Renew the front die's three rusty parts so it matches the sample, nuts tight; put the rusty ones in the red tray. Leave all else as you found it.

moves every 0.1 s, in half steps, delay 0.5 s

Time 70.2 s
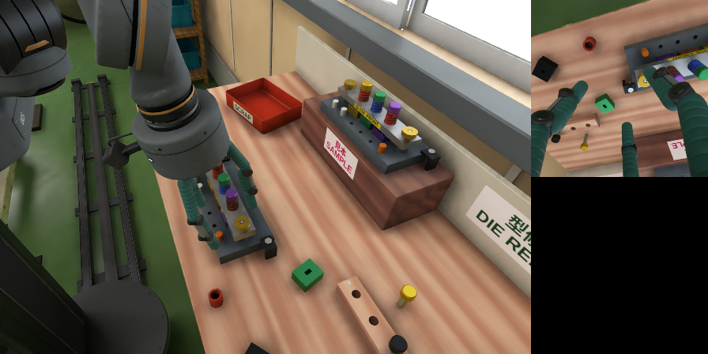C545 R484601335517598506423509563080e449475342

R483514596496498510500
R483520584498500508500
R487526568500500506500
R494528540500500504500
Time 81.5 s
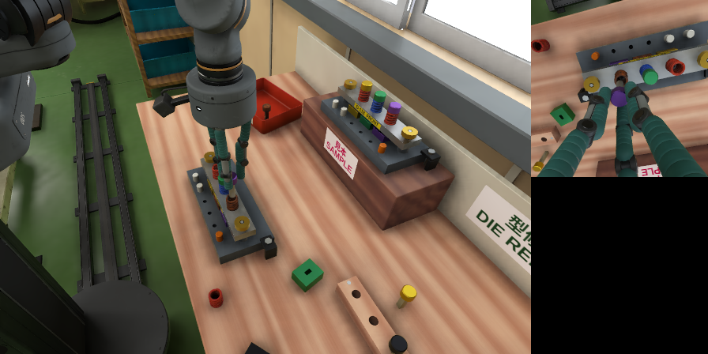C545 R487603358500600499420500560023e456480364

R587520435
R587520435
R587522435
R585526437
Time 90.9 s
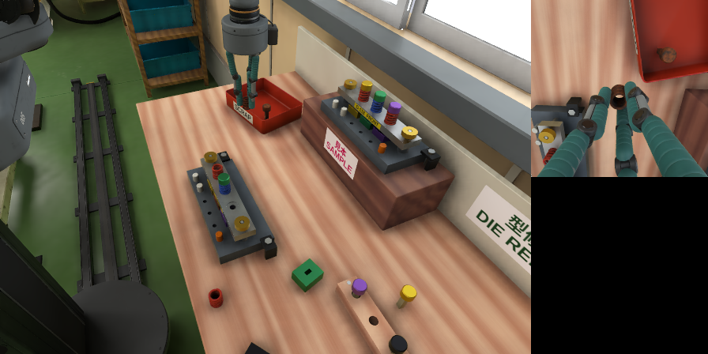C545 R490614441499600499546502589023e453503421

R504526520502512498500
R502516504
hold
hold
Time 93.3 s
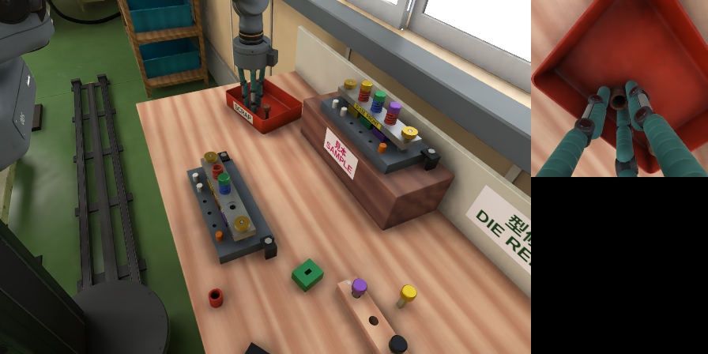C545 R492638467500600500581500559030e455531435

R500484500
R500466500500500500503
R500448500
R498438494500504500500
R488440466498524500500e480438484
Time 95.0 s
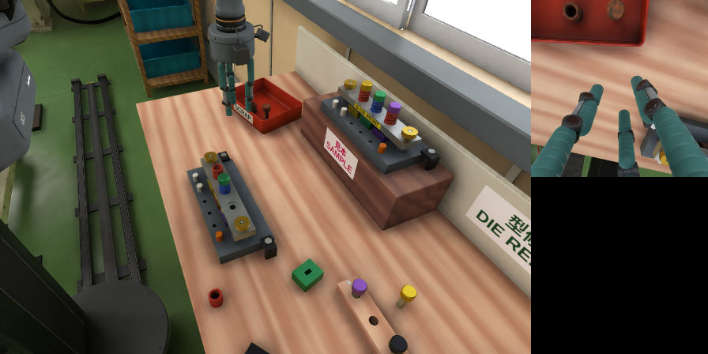C545 R481617433500600501598500480045e444501416

R479512426498552502500
R488518456498532502500
R494522480498514502500
hold
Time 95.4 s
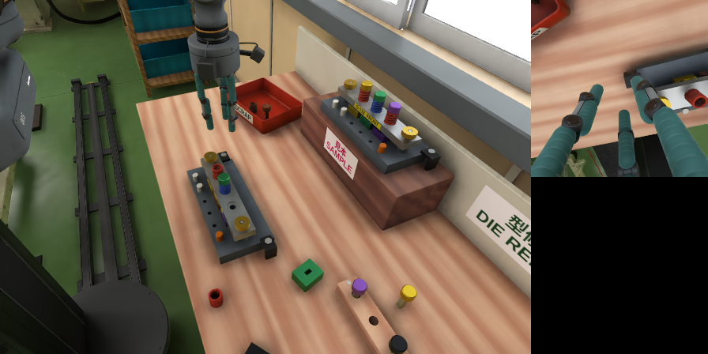C545 R475614411500600501574501432045e440493403

hold
R500500500
hold
R500502500
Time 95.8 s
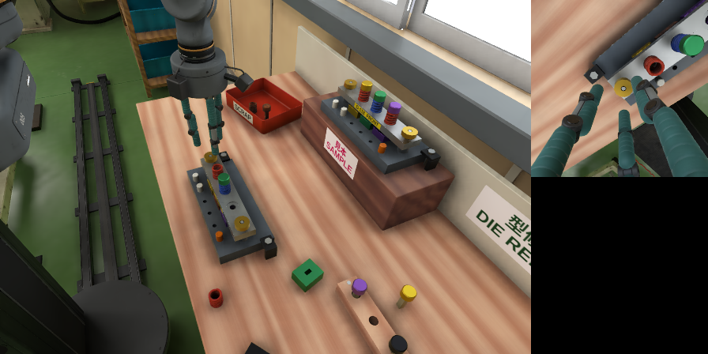C545 R470616396499600501543501410045e440492394

R500512502498502498500
R498522502498506498500
R498524500
R500520498500504500500
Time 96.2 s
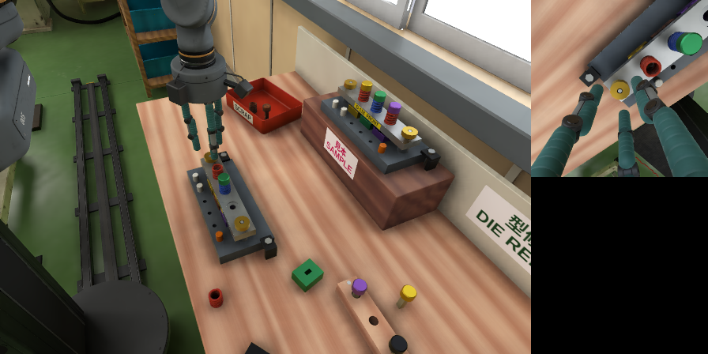C545 R470618395499600500542501409045e440493394

R500516498
R500512500500500500476
R500508500
hold
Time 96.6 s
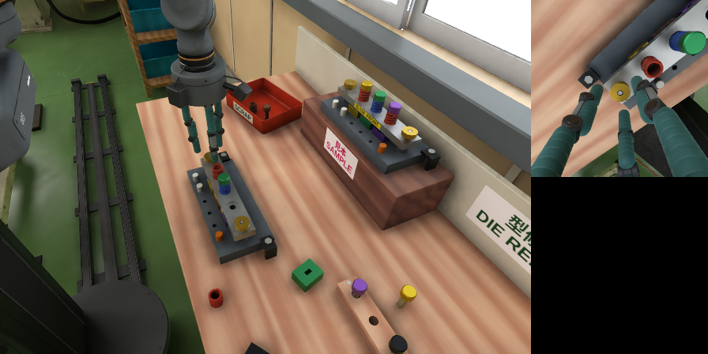C545 R469621395500600499540500408045e442496394

R500502500
hold
hold
hold
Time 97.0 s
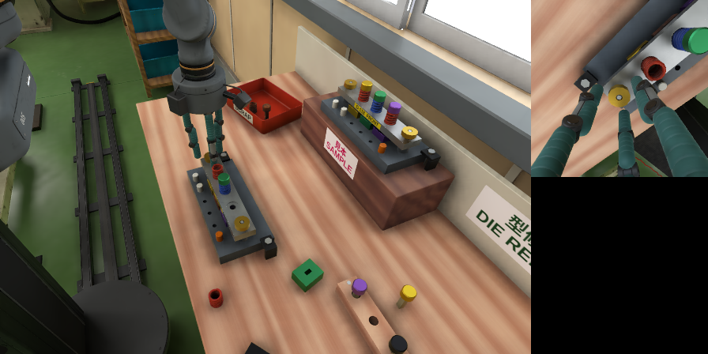C545 R469624395499600499539500408044e443498394

R500500502500500500492
hold
hold
R500500502500462500500
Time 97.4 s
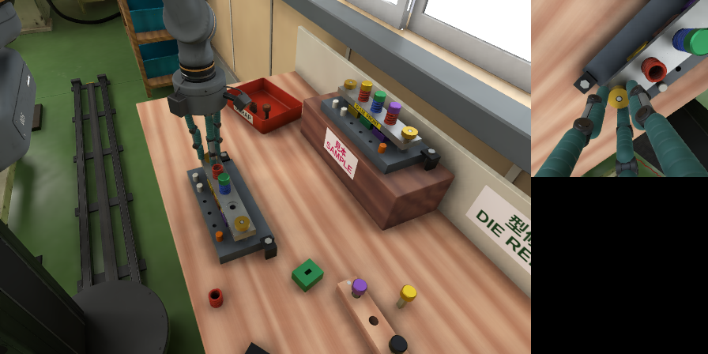C545 R469625395500600499539500408028e443498394

R500500502500422500500
R500500502500400500500e502498500
R500500502500392500500
R500500502500386500500
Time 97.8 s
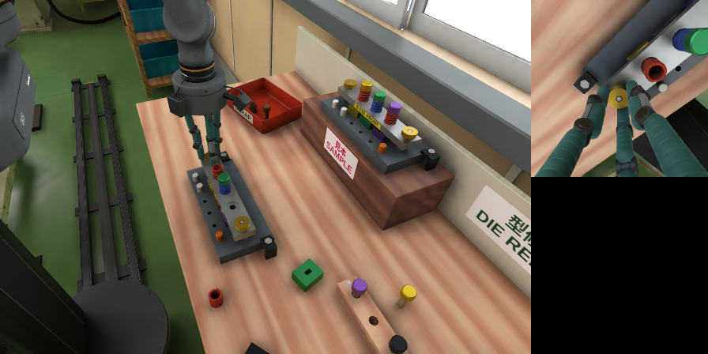C545 R469625395500600499539500408027e443498394

R500500502500386500500
R500500502500386500500
R500500500498388502500
R500500500498386502500
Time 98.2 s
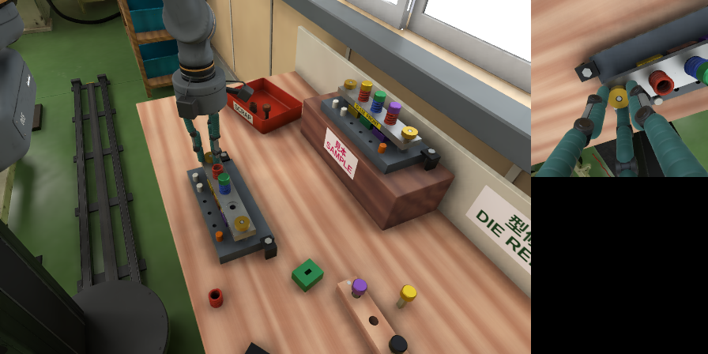C545 R470625395500600499582500443027e444498394

R500500500500386500500e506498498
R500500500500388500500
R500500500500388500500
R500500500500388502500
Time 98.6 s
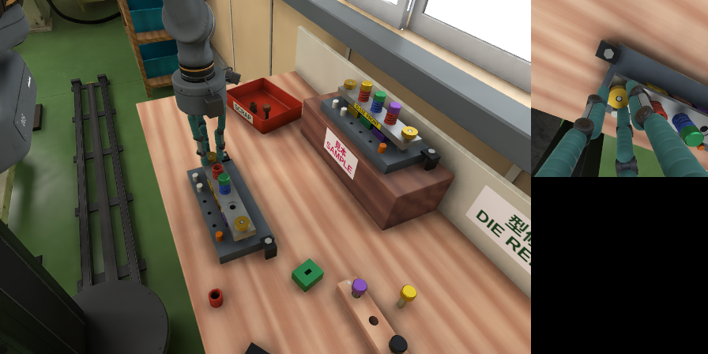C545 R470625395500600500599500513027e446497394

R500500500500386502500
R500500500498386500500
R500500500498388500500
R500500500500386500500
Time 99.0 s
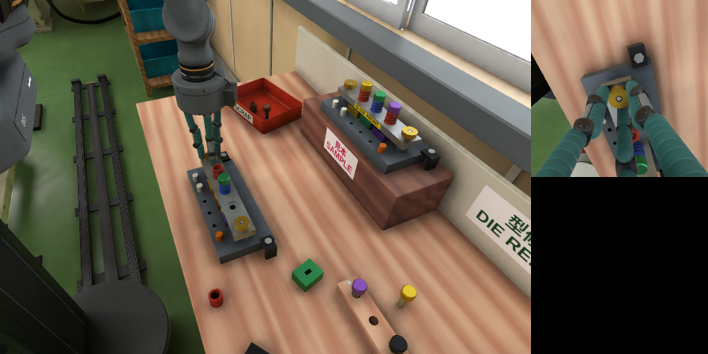C545 R469625395500600500557500582027e447496394

R502500500500386502500e510496498
R502500500498386502500
R502500500498388500500
R502500500500386500500
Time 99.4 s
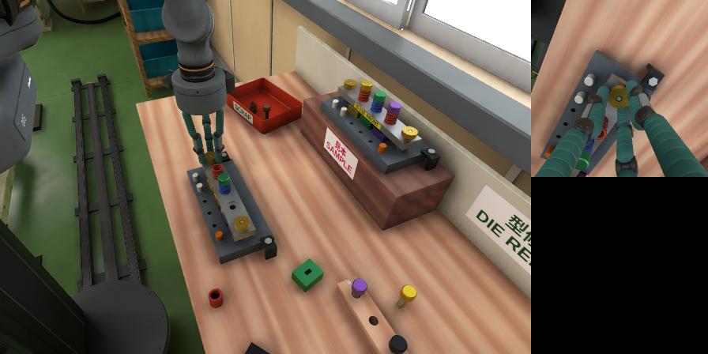C545 R469624395500600500477500597027e450495394

R502500500500386500500
R502500500500388500500
R502500502500388500500
R502500502498394500500
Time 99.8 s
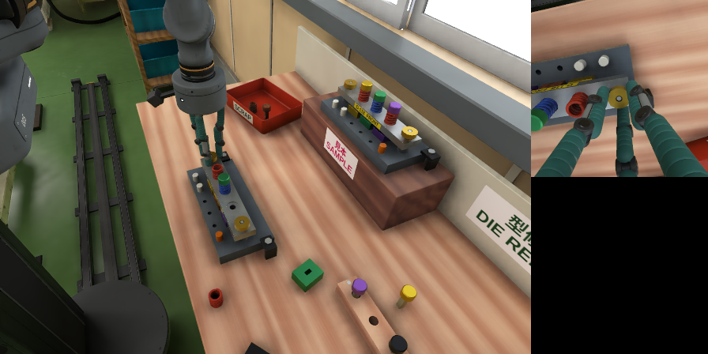C545 R469624395500600500412500548027e453494393

R502500502500410500500
R502500502500446500500
R502500502500480500500
hold
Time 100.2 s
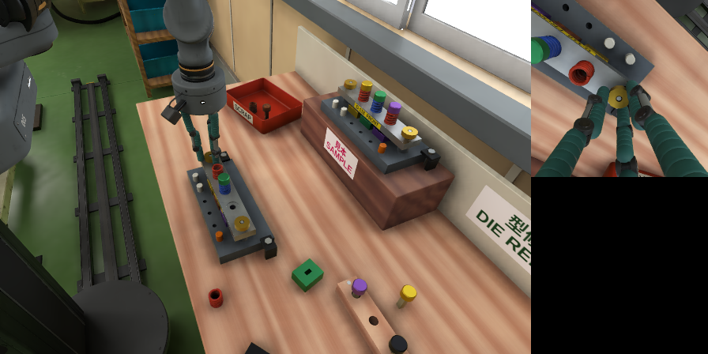C545 R469624395500600500405500467027e457493393

hold
R502500502500502498510
R502500502500510498500
R500500502500542500500
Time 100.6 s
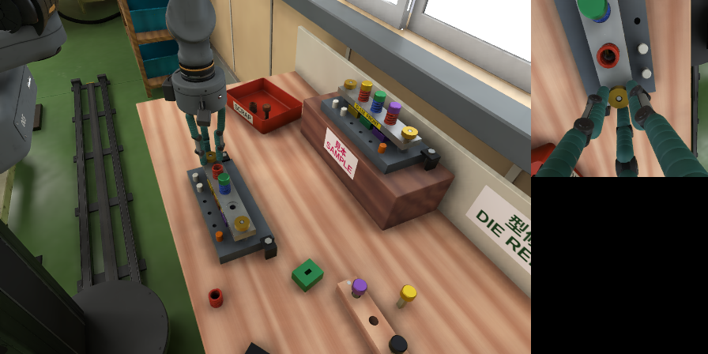C545 R469624395499600500443499418027e460492393

R500500500500576500500
R500500500500600500500
R498500500500608500500e476504502
R500500500500612500500
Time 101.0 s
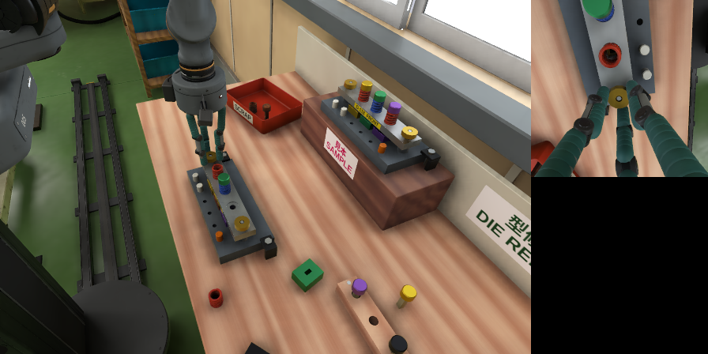C545 R469624395500600500444499417029e460492393

R500500500500612498500
R500500498500612498500
R500500498500612500500
R500500500500612500500
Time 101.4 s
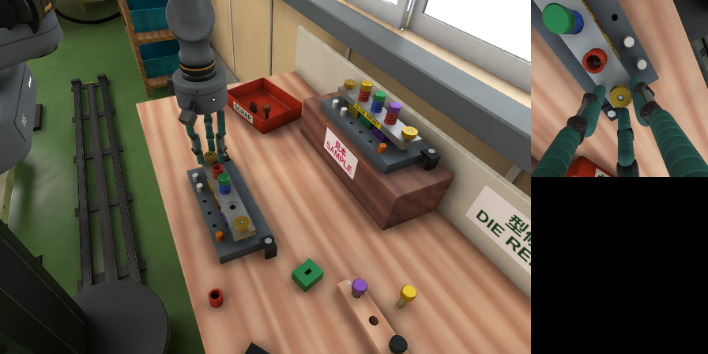C545 R470624395500600500412500453038e458493393

R500500500500612500500
R500500500500612498500
R500500500500614498500
R498500500502612500500
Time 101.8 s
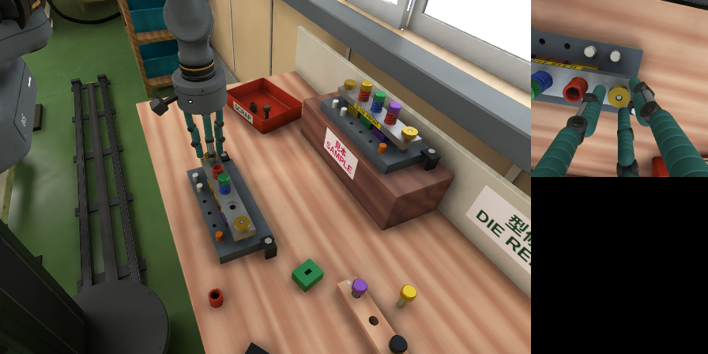C545 R469624395500600499406500534038e453494393

R500500500502612500500
R500500500500612500500e484504502
R500500500500612500500
R500500500500612498500
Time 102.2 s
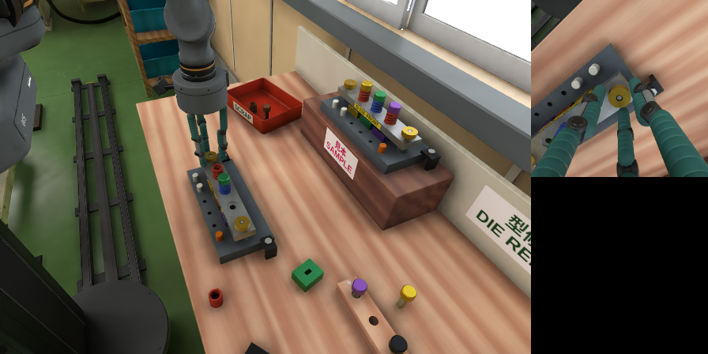C545 R470624395500600499472501596038e450495394

R500500500500614498500
R500500500500612500500
R500498500500614500500
R500500500500614500500
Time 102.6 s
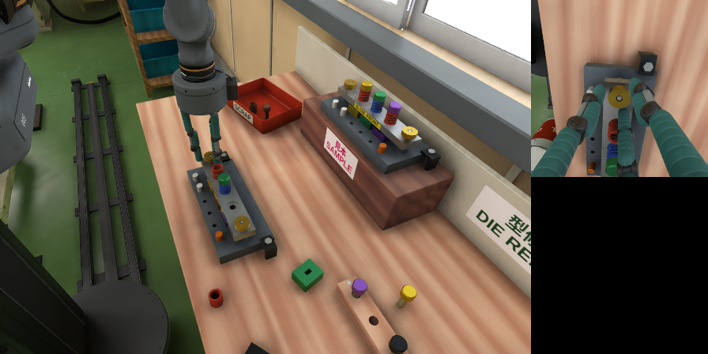C545 R470624395499600500543500590038e448496394

R500500500500610500500e484508502
R500500500500604500500
R500500500500590500484
R500500500500558500500
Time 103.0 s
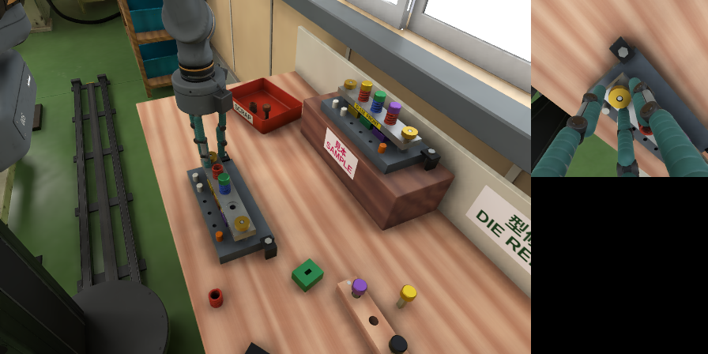C545 R469624395500600500596500529038e446496394

R502500500500526500500
hold
R502500502500492498500
R502500502500460498500
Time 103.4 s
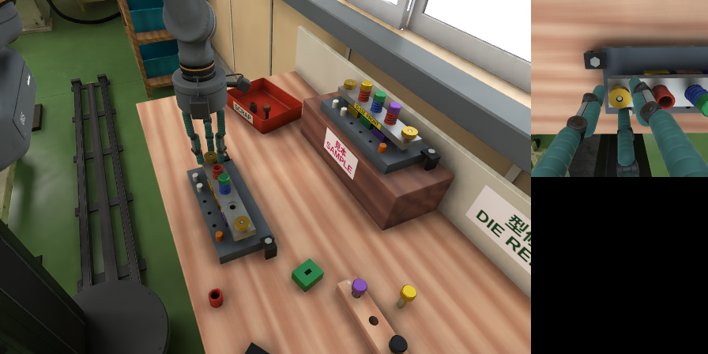C545 R469624395500600500587500450038e443498394

R502500502500426500500
R502500502498400500500
R502500502500390500500
R502500502500386500500
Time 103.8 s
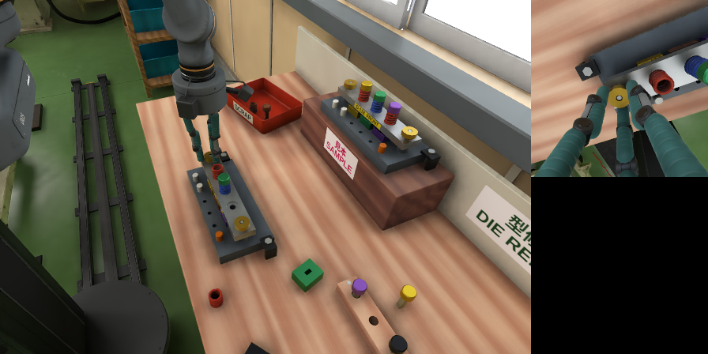C545 R469624395499600500569500428028e443498394

R502500502500384500500
R500500502500384500500
R500500502500386500500
R500500502500388500500
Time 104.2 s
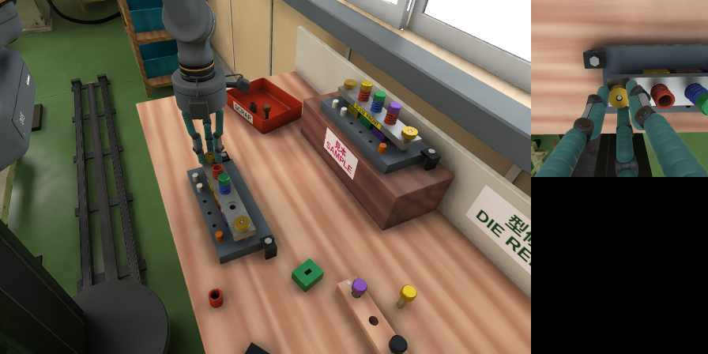C545 R469624395500600499594500467028e444497394

R500500502500388500500
R500500502498386500500
R500500502498386500500e508496502
R500500502500386500500
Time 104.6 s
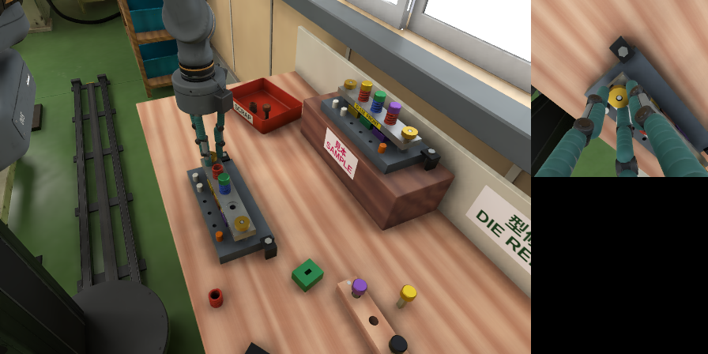C545 R469624395500600500587500549028e446496394

R500500500500386502500
R500500500500388502500
R500500500498388502500
R500500500498386500500e508496502
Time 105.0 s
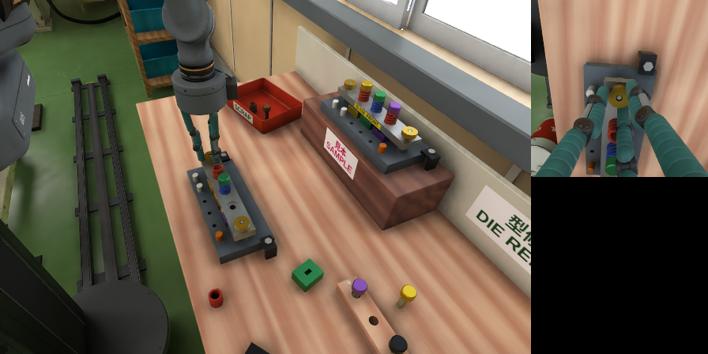C545 R470624395500600500523500597028e449495394

R500500500500386500500
R500500500500386502500
R500500500498386502500
R500500500498388500500e512494502
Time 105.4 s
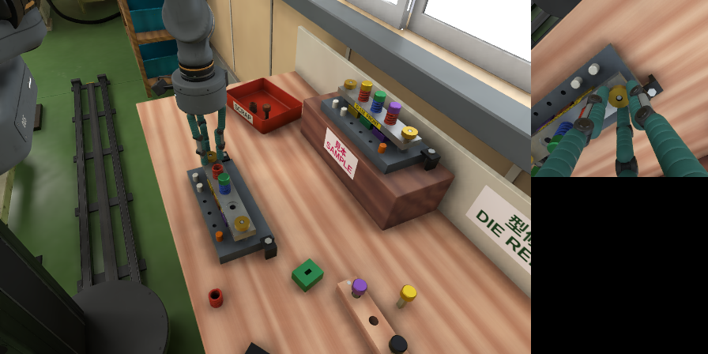C545 R469624395500600500443500582028e451494393

R500500500500388500500e510498500
R502500500500386500500
R502500500498388500500
R502500500498396500500
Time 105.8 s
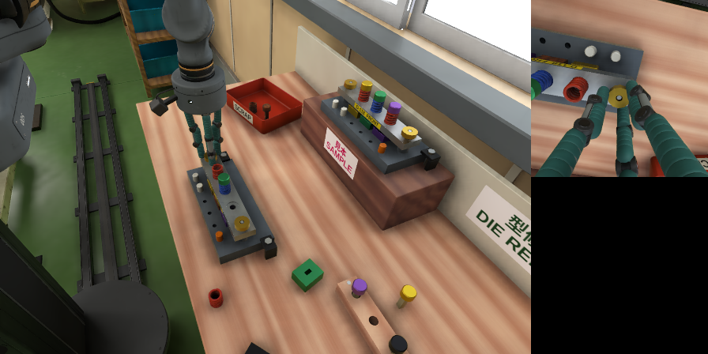C545 R469624395500600500401500512028e455493393

R502500500500412500500
R502500502500446500500
R502500502500480500500
hold
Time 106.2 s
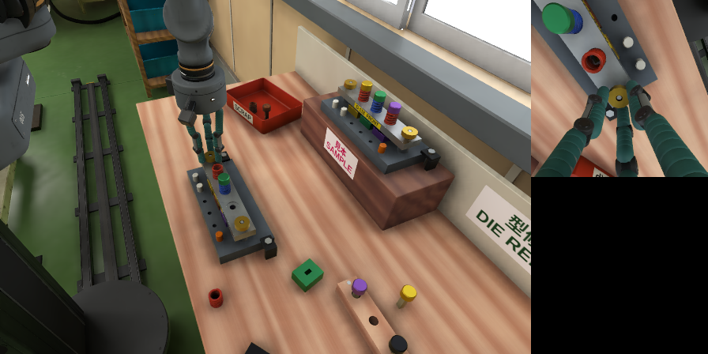C545 R469624395500600500424500435028e458493393

hold
R502500502500502500510
R502500502500510500500
R502500500500538500500
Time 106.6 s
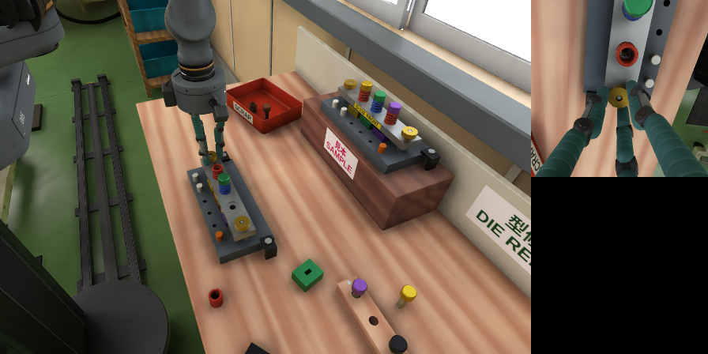C545 R469624395500600500476500403028e460492393

R500500498500570500500
R500500498500594498500e482500500
R498500500500604498500e474502502
R498498502500610500500
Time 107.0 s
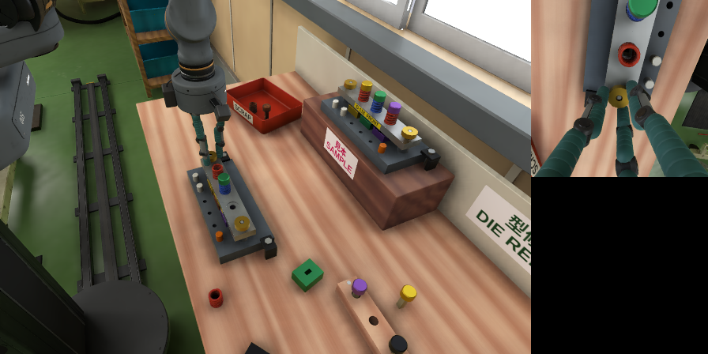C545 R469624395500600500477499403028e461492393

R500498502500612500500
R502500498500612500500
R500500498502610500500
R500500500502610498500e478508500
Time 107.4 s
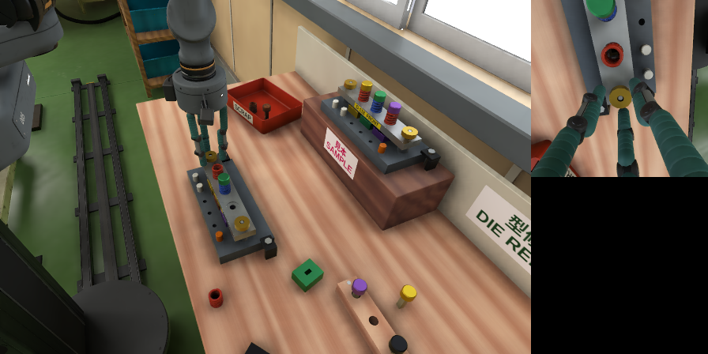C545 R470624395500600499437500422038e459492393

R500500500500610500500
R498500500500610500500
R500502500500610500500
R500500500500610500500
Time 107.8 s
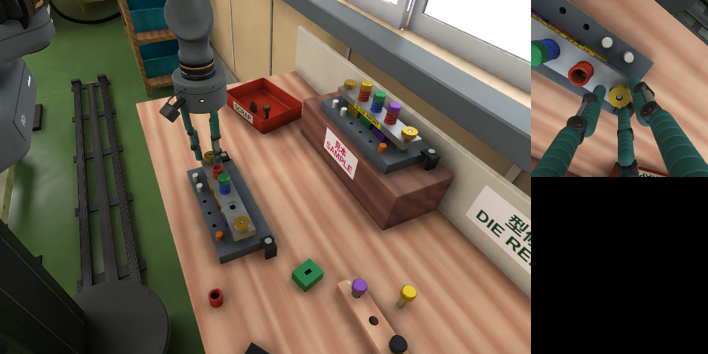C545 R470624395500600499400500504038e454493393

R500500500500612500500
R500500500500612498500
R500500500500610500500e480508502
R500500500500612500500
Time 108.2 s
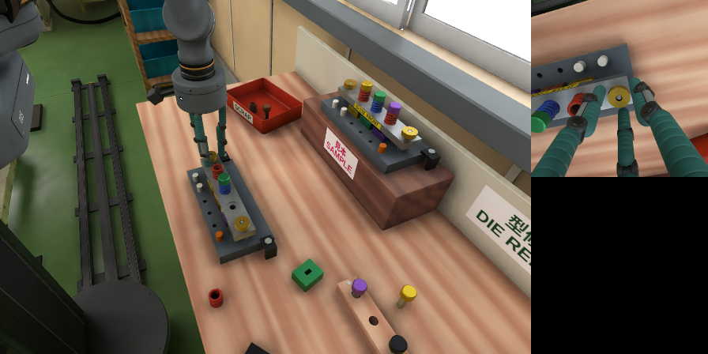C545 R469624395500600500427500569038e451494393

R498500500500610498500
R500500500500610498500
R502498500500612500500
R500500500500612500500
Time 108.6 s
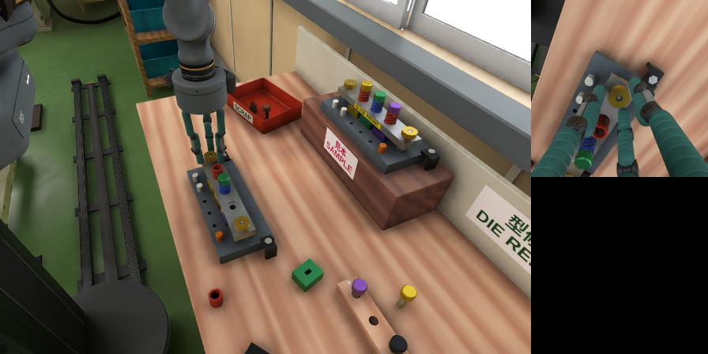C545 R469624395500600500501500600038e449495394

R500500500500612500500
R500500500500610498500
R500500500500610498500
R500500500500600500500
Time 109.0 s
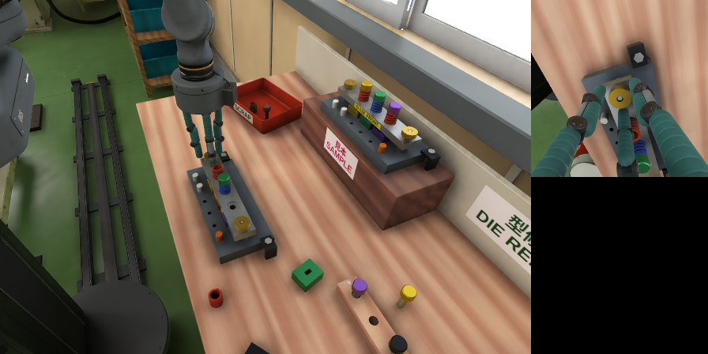C545 R469624395500600500574500567038e446496394

R500500500500584500484
R500500500500554500500
R500500500500524500500
hold
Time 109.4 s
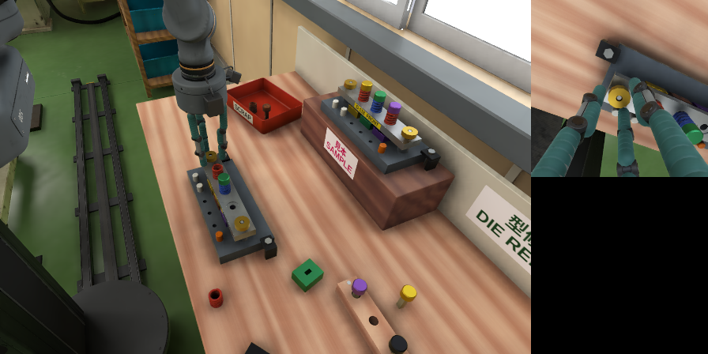C545 R469624395500600500600500491038e445497394

R500500500500492500500
R500500500500460500500
R500500500500426500500
R500500500500404500500
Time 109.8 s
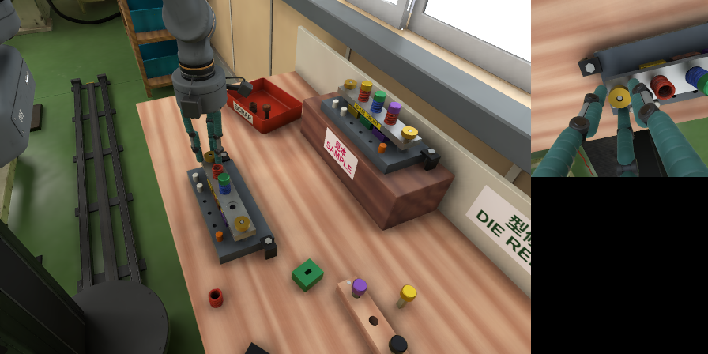C545 R469624395500600500576500435029e444497394

R500500500500392500500e502498498
R500500500500388500500
R500500500498386500500
R500500500498388500500
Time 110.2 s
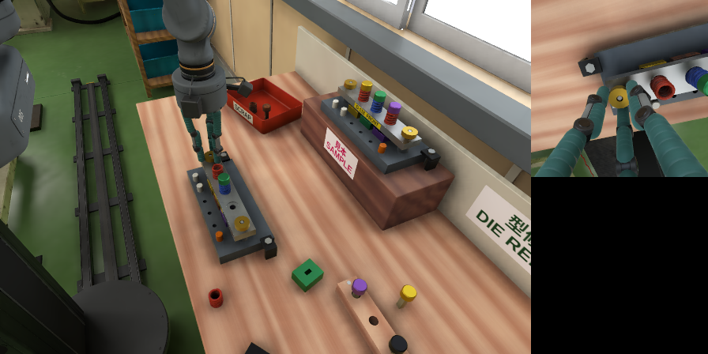C545 R469624395500600500582500443028e444497394

R502500500500386500500
R502500500500386502500
R502500500498386500500
R502500500498386500500
